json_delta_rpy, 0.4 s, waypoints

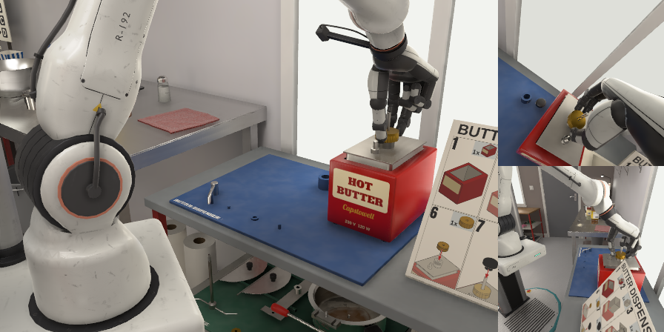R 677 215 215, 0 0 -100, 87 49 0, 39, tips 21 36 176, 34 97 178, 9 95 178, -15 61 79, -31 59 72. Base. Camera 69 -598 552, 32 86 -39, 94 -35 -3

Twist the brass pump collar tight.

{"arm": {"position": {"x": -1.8, "y": 0.6, "z": -0.2}, "rotation": {"roll": -0.2, "pitch": -0.1, "yaw": -16.2}, "grip": 0.18, "thumb": {"thumb_x": 1.3, "thumb_y": 16.0, "thumb_z": -3.4}, "index": {"index_x": -2.0, "index_y": -10.6, "index_z": -2.5}, "middle": {"middle_x": -0.4, "middle_y": -7.4, "middle_z": -2.2}, "ring": {"ring_x": 0.0, "ring_y": -0.1, "ring_z": -0.1}, "little": {"little_x": 0.7, "little_y": -0.1, "little_z": 0.0}}, "base": {"forward": 0.0, "left": -0.1, "turn_left": 0.0}}
